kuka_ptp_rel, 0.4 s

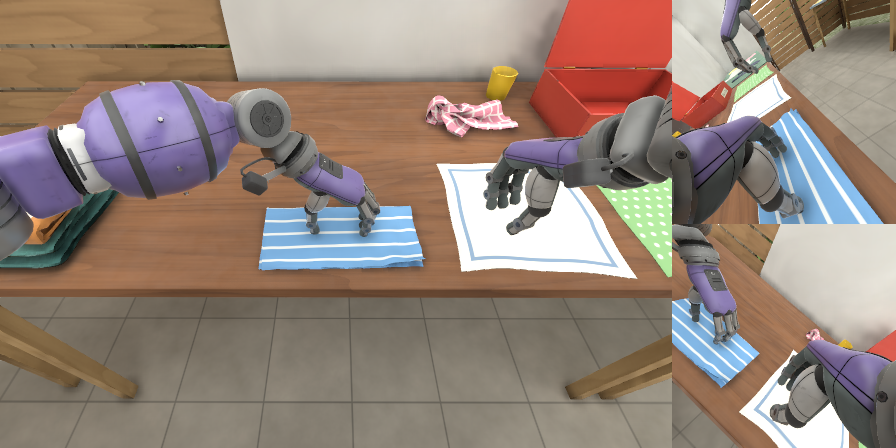R joints 143 73 -112 131 -117 61 -124, 479 -226 122, 0 0 -100, 98 17 0, 29, tips 15 25 124, 21 69 125, 4 69 125, -13 70 122. L joints 110 29 -88 84 103 -55 -43, 537 -7 23, 0 0 -100, -2 100 0, 67, tips 14 -6 124, 21 -87 126, 4 -87 126, -13 -87 122. Torso joints 331. Base. Head 0 49. Camera 191 0 428, 66 0 -75, 0 -100 0

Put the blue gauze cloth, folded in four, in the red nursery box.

R: PTP_REL {A1 -0.03, A2 -0.05, A3 -0.01, A4 -0.10, A5 0.02, A6 -0.05, A7 -0.04}
L: PTP_REL {A1 -1.13, A2 -0.39, A3 -0.07, A4 -0.92, A5 -0.41, A6 0.56, A7 -0.87}
L: GRIP(66.6)
